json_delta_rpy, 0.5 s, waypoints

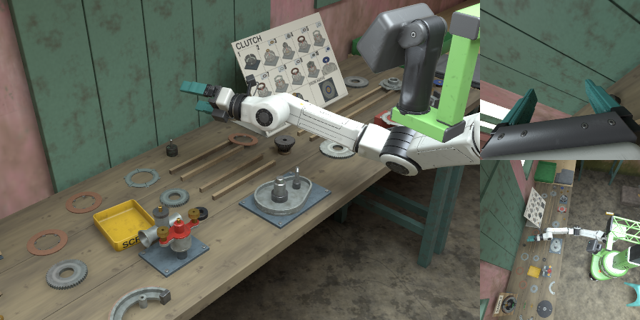R 1112 169 1025, 91 40 -1, 24 -56 -79, 94. Base. Camera 22 854 1625, 67 -52 -53, -62 -79 -2

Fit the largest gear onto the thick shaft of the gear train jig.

{"arm": {"position": {"x": -112.0, "y": -168.6, "z": -17.0}, "rotation": {"roll": -30.8, "pitch": 15.3, "yaw": -0.8}}}
